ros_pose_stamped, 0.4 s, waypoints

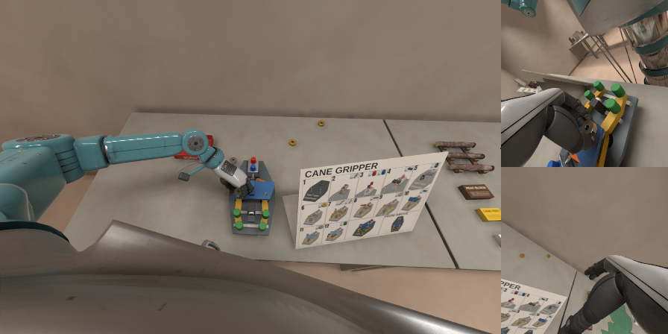R 425 -362 1298, 0 0 -100, 100 0 0, 96, tips 15 -12 123, 21 106 124, 4 106 125. L 351 125 870, -1 -10 -99, 12 99 -10, 22, tips 15 -27 124, 24 -63 126, 6 -65 125. Base. Head 15 57. Camera 111 18 1426, 52 14 -84, 26 -97 0
right_pose: {position: {x: 0.4255, y: -0.3624, z: 1.2977}, orientation: {x: -0.707, y: -0.708, z: 0.000, w: 0.001}}
right_gripper: {position: 0.0960}
right_thumb: {thumb_x: 0.0150, thumb_y: -0.0120, thumb_z: 0.1231}
right_index: {index_x: 0.0212, index_y: 0.1056, index_z: 0.1243}
right_middle: {middle_x: 0.0040, middle_y: 0.1063, middle_z: 0.1253}
left_pose: {position: {x: 0.3510, y: 0.1250, z: 0.8698}, orientation: {x: -0.058, y: -0.997, z: 0.052, w: 0.002}}
left_gripper: {position: 0.0220}
left_thumb: {thumb_x: 0.0150, thumb_y: -0.0271, thumb_z: 0.1242}
left_index: {index_x: 0.0241, index_y: -0.0634, index_z: 0.1257}
left_middle: {middle_x: 0.0061, middle_y: -0.0648, middle_z: 0.1251}
base: {forward: 0.0000, left: 0.0000, turn_left: 0.000}
head: {pan: 0.264, tilt: 1.001}

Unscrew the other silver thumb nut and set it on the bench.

right_pose: {position: {x: 0.4259, y: -0.3626, z: 1.2975}, orientation: {x: -0.707, y: -0.707, z: 0.000, w: 0.001}}
left_pose: {position: {x: 0.3507, y: 0.1243, z: 0.8700}, orientation: {x: 0.274, y: -0.960, z: 0.052, w: -0.014}}
left_gripper: {position: 0.0072}
left_thumb: {thumb_x: 0.0173, thumb_y: -0.0474, thumb_z: 0.1183}
left_index: {index_x: 0.0220, index_y: -0.0514, index_z: 0.1218}
left_middle: {middle_x: 0.0057, middle_y: -0.0560, middle_z: 0.1219}
base: {forward: 0.0001, left: 0.0000, turn_left: 0.000}
head: {pan: 0.262, tilt: 1.000}
